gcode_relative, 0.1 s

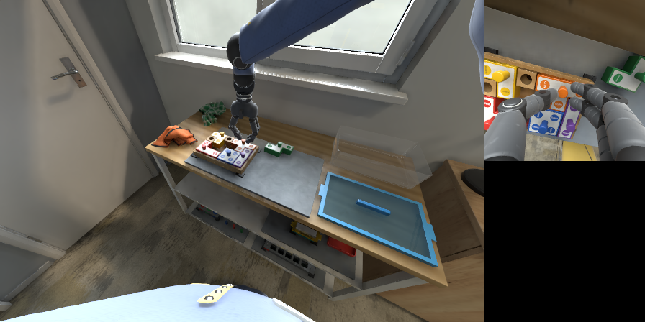R 719 157 90, -2 -2 -100, -4 -100 2, 21, tips 0 -23 177, 15 20 178, -15 21 178. Camera 135 19 544, 68 17 -71, 25 -97 0

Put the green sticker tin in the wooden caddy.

G91 G1 X2.7 Y-16.5 Z5.3 A0.0 B0.0 C-6.6 S36.3
